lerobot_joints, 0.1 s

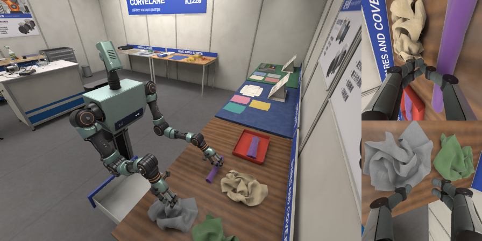R joints 21 -4 108 -4 -106 -2, 573 -217 958, 40 1 -91, 91 1 40, 40, tips 0 -29 146, 12 28 147, -12 28 146. L joints 14 -2 87 -2 -51 0, 676 224 858, 77 0 -64, -64 0 -77, 0, tips 0 4 145, 12 -4 147, -12 -4 146. Torso joints 733. Base. Camera 874 -543 1716, -46 70 -55, 84 55 -2
{"right_j1.pos": 21.1, "right_j2.pos": -4.5, "right_j3.pos": 108.5, "right_j4.pos": -4.3, "right_j5.pos": -105.6, "right_j6.pos": -1.7, "right_grip.pos": 32, "right_thumb_x.pos": 0.0, "right_thumb_y.pos": -29.0, "right_thumb_z.pos": 145.5, "right_index_x.pos": 11.5, "right_index_y.pos": 27.8, "right_index_z.pos": 146.7, "right_middle_x.pos": -11.5, "right_middle_y.pos": 28.0, "right_middle_z.pos": 146.3, "left_j1.pos": 14.3, "left_j2.pos": -2.2, "left_j3.pos": 86.5, "left_j4.pos": -2.3, "left_j5.pos": -50.7, "left_j6.pos": 0.3, "left_grip.pos": 0, "left_thumb_x.pos": 0.0, "left_thumb_y.pos": 4.0, "left_thumb_z.pos": 144.5, "left_index_x.pos": 11.5, "left_index_y.pos": -3.8, "left_index_z.pos": 146.7, "left_middle_x.pos": -11.5, "left_middle_y.pos": -4.2, "left_middle_z.pos": 146.3, "t1.pos": 733.4, "forward.pos": 0.0, "left.pos": 0.0, "turn_left.pos": 0.0}

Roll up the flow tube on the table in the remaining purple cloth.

{"right_j1.pos": 21.2, "right_j2.pos": -4.5, "right_j3.pos": 108.4, "right_j4.pos": -4.3, "right_j5.pos": -105.5, "right_j6.pos": -1.7, "right_grip.pos": 31, "right_thumb_x.pos": 0.0, "right_thumb_y.pos": -28.7, "right_thumb_z.pos": 145.5, "right_index_x.pos": 11.5, "right_index_y.pos": 28.0, "right_index_z.pos": 146.7, "right_middle_x.pos": -11.5, "right_middle_y.pos": 28.1, "right_middle_z.pos": 146.2, "left_j1.pos": 12.1, "left_j2.pos": -2.3, "left_j3.pos": 89.5, "left_j4.pos": -2.4, "left_j5.pos": -51.5, "left_j6.pos": 0.2, "left_grip.pos": 0, "left_thumb_x.pos": 0.0, "left_thumb_y.pos": 4.3, "left_thumb_z.pos": 144.5, "left_index_x.pos": 11.5, "left_index_y.pos": -3.4, "left_index_z.pos": 146.3, "left_middle_x.pos": -11.5, "left_middle_y.pos": -3.8, "left_middle_z.pos": 146.0, "t1.pos": 733.5, "forward.pos": 0.1, "left.pos": -0.1, "turn_left.pos": 0.0}
